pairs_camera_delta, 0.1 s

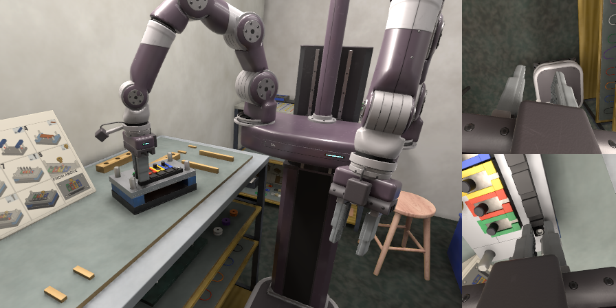R -250 59 790, -2 93 37, 64 30 -71, 14. L 207 151 491, -18 96 20, -72 -27 64, 36. Base. Camera 462, 3 -93 -36

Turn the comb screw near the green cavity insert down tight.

R: position x=+0 y=-1 z=+0 rotation rx=+0.5 ry=-13.0 rz=-5.2 | L: position x=+0 y=+0 z=+0
